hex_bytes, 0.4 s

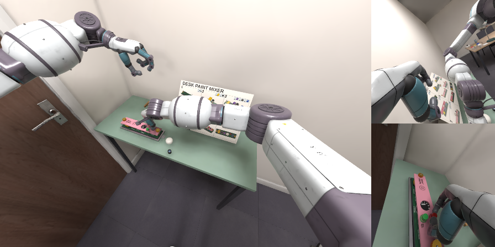R -225 600 525, -2 100 2, -57 -3 82, 3, tips 24 40 133, 27 72 135, 9 55 81. L -181 263 555, 42 91 -5, -90 42 13, 20, tips 24 -30 133, 25 -87 135, 9 -54 92. Base. Head 9 48. Camera 647, 0 74 67, 100 0 0

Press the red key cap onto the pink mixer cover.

7FB7FA851800800800FF580683C7E680A7C07DB8007FF7F3800800800800800800D39800800800800800800800800800800800800800800
